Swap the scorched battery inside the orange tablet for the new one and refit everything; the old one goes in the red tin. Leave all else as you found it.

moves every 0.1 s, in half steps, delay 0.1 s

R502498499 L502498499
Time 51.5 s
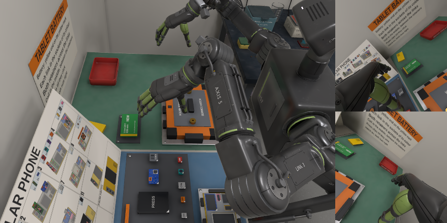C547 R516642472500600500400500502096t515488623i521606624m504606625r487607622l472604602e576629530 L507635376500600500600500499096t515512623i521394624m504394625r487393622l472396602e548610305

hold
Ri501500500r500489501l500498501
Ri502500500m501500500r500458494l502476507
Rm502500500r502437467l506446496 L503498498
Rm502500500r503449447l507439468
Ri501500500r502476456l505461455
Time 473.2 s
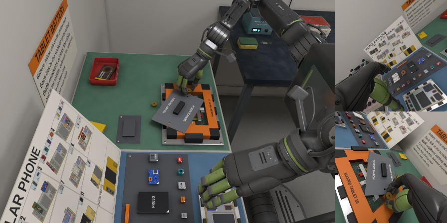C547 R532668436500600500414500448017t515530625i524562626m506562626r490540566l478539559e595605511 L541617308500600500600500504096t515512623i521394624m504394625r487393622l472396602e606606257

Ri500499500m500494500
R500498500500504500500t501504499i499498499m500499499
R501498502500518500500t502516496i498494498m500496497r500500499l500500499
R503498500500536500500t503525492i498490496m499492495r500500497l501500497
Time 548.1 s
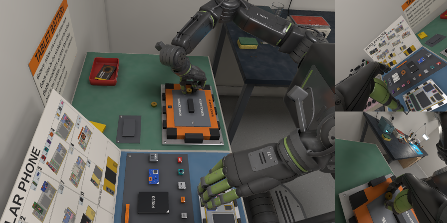C547 R533668435501600500583500555023t515527624i523566626m507565626r490540566l479540559e558603474 L540617308500600500600500504096t515512623i521394624m504394625r487393622l472396602e606606257

Rt500505500i500493500m500494500
Rt500500499i500493500m500494500
Rt500499500i500499500m500494500
R501498502500502500500t500506498i500496498m499498498
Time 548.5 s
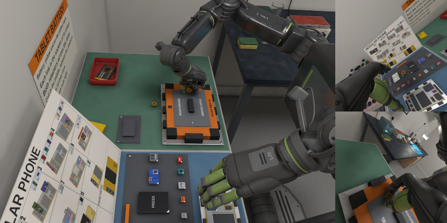C547 R533668435501600500583499555016t515529624i524560627m507559626r490540566l479540559e558603474 L541617308500600500600500504096t515512623i521394624m504394625r487393622l472396602e606606257

R501498502498506501500t501515496i499493497m499496497r500500498l500500498
R501500502498520501500t502522493i498490496m499493495r500500497
R501498502500542500500t502518495i498491497m500493497l501500497e503502508
R503498500500576500500r500500497
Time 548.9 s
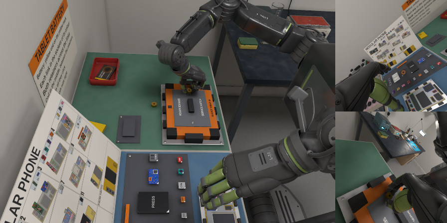C547 R533668435500600500592500540013t514532624i524560626m506559625r490540564l479540557e559604475 L540617308500600500600500504096t515512623i521394624m504394625r487393622l472396602e606606257

R503498500500602500500t503518495i498490497m500493497r500500497l501501498e519506538
R501498502500614500500t503518494r500500497l500500498
R501498502500616500500r500500497l500500498e539508563
R501498502500614500500t503518494i498489496m499492496r500500497l500500498
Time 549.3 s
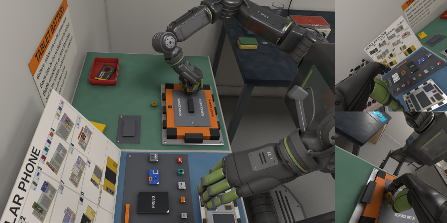C547 R533668435500600500592500460013t514532624i524560626m506559625r490540560l479540554e565605486 L540617308500600500600500504096t515512623i521394624m504394625r487393622l472396602e606606257

R501498502500614500500t503519493l500501498e561500572
R501498502500616500500r500501498l500501498
R501498502500614500500r500501498l500501498e578494568
R501498502500610503500
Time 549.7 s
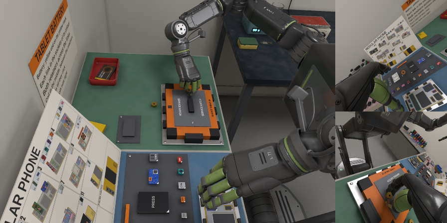C547 R533668435501600501528500404012t515532624i524560626m505559625r490540558l478541552e580605502 L540617308500600500600500504096t515512623i521394624m504394625r487393622l472396602e606606257

R500498500500604503500e570486545
R500498500498590501500t503518494i497488496m500491496r499501499l500501499
R500498500500576500500
R500498500500568500500e528470506
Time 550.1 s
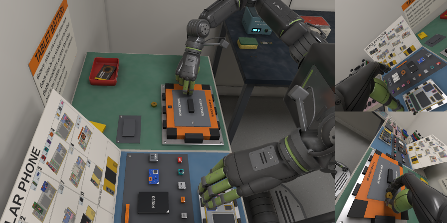C547 R533668436500600500460500408012t515532624i524560626m506558625r490541556l478542551e592602509 L541617308500600500600500504096t515512623i521394624m504394625r487393622l472396602e606606257

R500498500500564500500m500492497r500502499e520474502
R501498502500562500500e514492505
R501498502499562498500e505514506
R501498502500562500500e496524505
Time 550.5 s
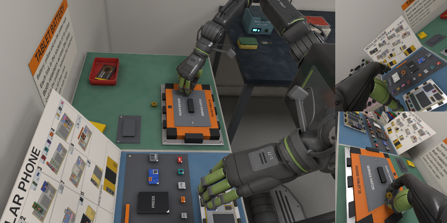C547 R533668436500600500423500437012t515532624i524560626m506558625r490543555l478542550e596600510 L540617308500600500600500504096t515512623i521394624m504394625r487393622l472396602e606606257

R501500502502568499500e483532501
R501498502502578499500e465536491
R501498502500586500500e450530478
R501500502500596500500
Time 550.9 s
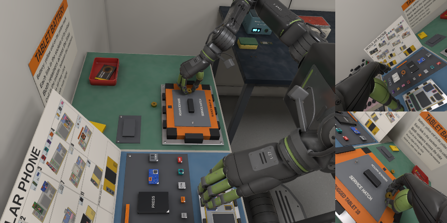C547 R533668436501600500401501488012t516532624i524560626m506558625r490543555l478542550e589607508 L540617308500600500600500504096t515512623i521394624m504394625r487393622l472396602e606606257

R501500502500606500500
R501500502502612499500e409472419
R501500502502616499500
R501500502502616499500e428468404
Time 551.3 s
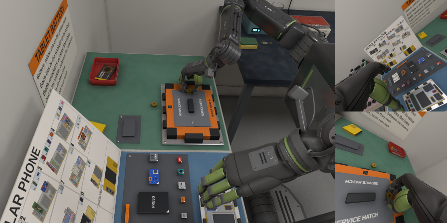C547 R533668436500600499425501566012t516532624i524560626m506558625r490543555l478542550e570603492 L540617308500600500600500504096t515512623i521394624m504394625r487393622l472396602e606606257

R502500503502616499500t501519494e447450405
R502498503502616499500e463448413
R502498503502612499500e475458426
R502498503500576500500
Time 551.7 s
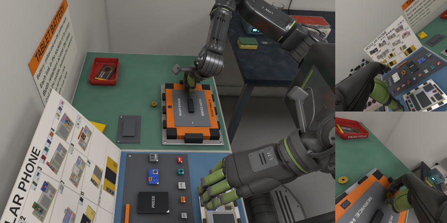C547 R533668436500600500501500600012t515532624i524560626m506558625r490543555l478542550e562593474 L540617307500600500600500504096t515512623i521394624m504394625r487393622l472396602e606606257

R502498503500530500500e495492484
hold
hold
Rt501517494i498490496m500494497
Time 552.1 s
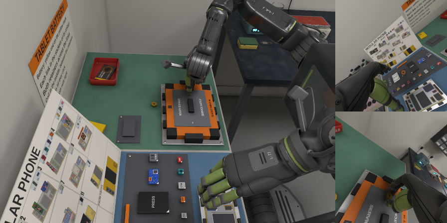C547 R533668436500600500514500599012t515531624i524559626m506558625r490543555l478542550e561592472 L540617308500600500600500504096t515512623i521394624m504394625r487393622l472396602e606606257

R501498502500496500500t501507498i499496499m500498499
R502498503500484500500t500499500i500501500m500501500
R502498503498466501500t500497500i500503500m500503500
R501500502497436500500t500496500i500505500m500505500
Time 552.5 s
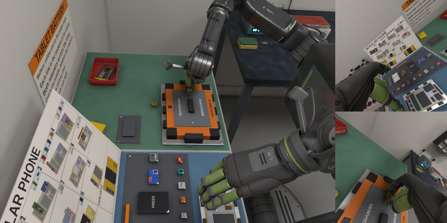C547 R533668436500600500501500600016t515529624i524561626m506559625r490543555l478542550e562592473 L540617308500600500600500504096t515512623i521394624m504394625r487393622l472396602e606606257

R501500502500408500500t499495500i500507500m500508500r500499504l500498503e525488536
R501498502500396500500t500496500i500505500m500507500r500499503l500499503
R501498502498392501500t500499500m501504500r500498507l501498506e548496569
R501498502498392501500t500502500m501501500r500499504l501499503
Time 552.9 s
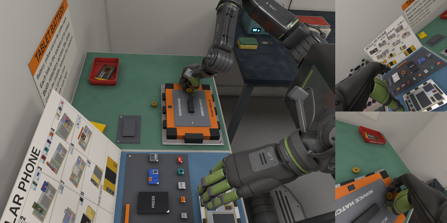C547 R533668436500600500433500574028t515525624i524567626m506567625r490542559l478541554e570590485 L540617308500600500600500504096t515512623i521394624m504394625r487393622l472396602e606606257

R501498502500394500500t500502500e567534593
R501498502500394500500i500499500r500500502l500500502
R501498502498394501500
R501498502498406501500r500500502
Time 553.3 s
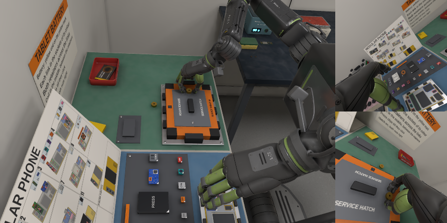C547 R533668436501600500400501502026t515527624i524567626m507567625r490541563l478540557e586598504 L540617308500600500600500504096t515512623i521394624m504394625r487393622l472396602e606606257

R501498502498416501500r500500502l500500502
R500498500497422500500
R498498501500428500500e525510516
R498498501500432500500r500499501l501499501
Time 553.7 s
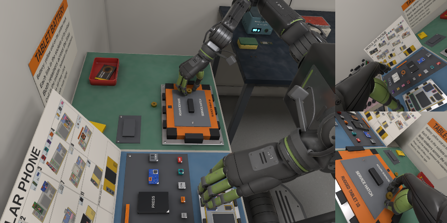C547 R533668436501600501417501445025t515527624i524567626m507567625r490541565l478540559e595603510 L541617308500600500600500504096t515512623i521394624m504394625r487393622l472396602e606606257

R498498501498434501500e503528508
R500498500498430501500e495544506
R501498502500428500500e480540498
R503498500501424502500e469536489
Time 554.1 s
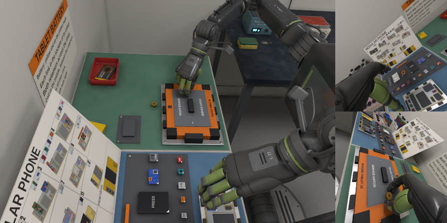C547 R532668436501600500455501411025t515527624i524567626m507567625r490540566l479539560e593610511 L541617308500600500600500504096t515512623i521394624m504394625r487393622l472396602e606606257

R503500500500410500500e453534478
R503500500500398500500
R503498498498394501500
R503498498498392501500
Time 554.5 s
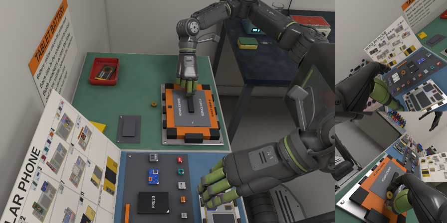C547 R533668436500600500526500404025t515527624i524567626m507567625r490540566l479539560e581615504 L540617308500600500600500504096t515512623i521394624m504394625r487393622l472396602e606606257

R502498499500392500500e427498435
R503498500500392500500
R503496500501392502500e440484430
R504498502501392502500
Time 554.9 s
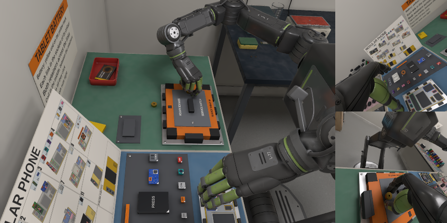C547 R533668435500600499588499453025t515527624i524567626m507567625r490540566l479539560e566615490 L540617308500600500600500504096t515512623i521394624m504394625r487393622l472396602e606606257

R502498503501392502500e457474435
R501500502501394502500e468452439
R501498502502392503500e477436442
R502498503501402502500
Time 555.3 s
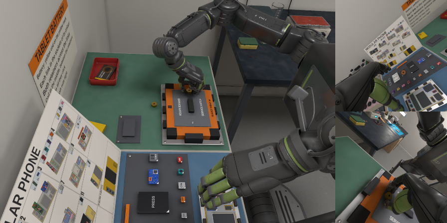C547 R533668435500600499595500533025t515527624i524567626m507567625r490540566l479539560e559606477 L540617308500600500600500504096t515512623i521394624m504394625r487393622l472396602e606606257

R502496503502442499500e494482479
hold
hold
hold
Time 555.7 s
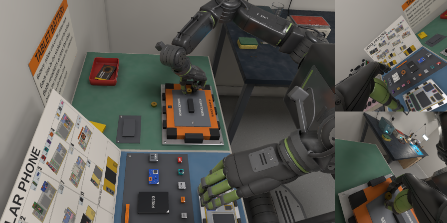C547 R533668435501600500583499556025t515527624i524567626m507567625r490540566l479539560e558603474 L540617308500600500600500504096t515512623i521394624m504394625r487393622l472396602e606606257

Rt500505500i500494500m500495500
hold
R501500502498502501500t500505500i500493499m500495500
Rt500499500i500493499m500495500
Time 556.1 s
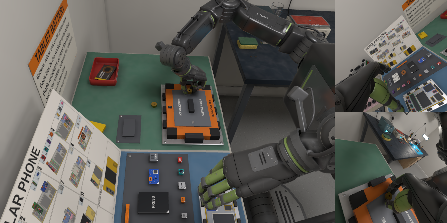C547 R533668435500600500584500555017t515530625i524562626m507563625r490540566l479539560e558603474 L540617308500600500600500504096t515512623i521394624m504394625r487393622l472396602e606606257

Ri500498499m500495500
R501498502500504500500m500495500
R501498502500520500500t501505499i499497499m500499499
R501498502500540500500t501513497i499493498m499496497r500501498l500501498
